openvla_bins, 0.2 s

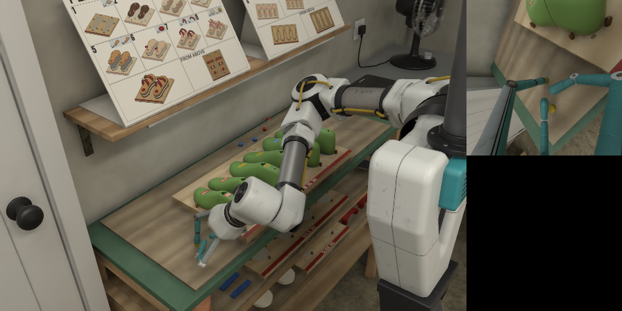R -87 216 1111, -45 44 78, 59 80 -10, 9, tips 0 0 200, 14 8 146, -14 8 146. Base. Camera 785, -5 -85 -53

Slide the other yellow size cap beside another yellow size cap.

139 133 119 128 128 128 17 128 128 128 128 128 128 128 128 128 128 128 128
